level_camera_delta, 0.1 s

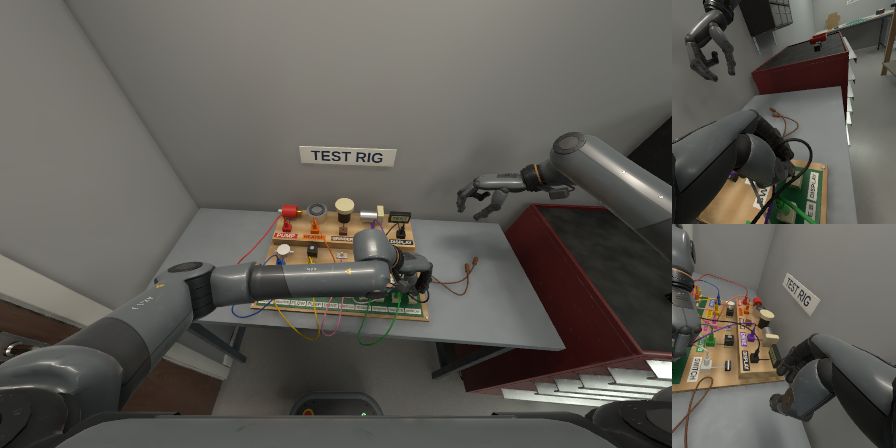R 375 445 440, -22 97 -10, -76 -10 64, 27, tips 17 25 123, 26 69 125, 6 69 125, -13 40 67. L 214 554 261, 23 94 -26, -85 7 -52, 3, tips 17 -36 124, 24 -56 125, 6 -56 124, -14 -43 57. Base. Head 0 49. Camera 641, 0 75 66, 100 0 0

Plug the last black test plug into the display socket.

R538496472495498494499t500500500i500500500m500500500r500500500 L500518500500500500497t503478491i499516493m500510494r500500500 B500500500
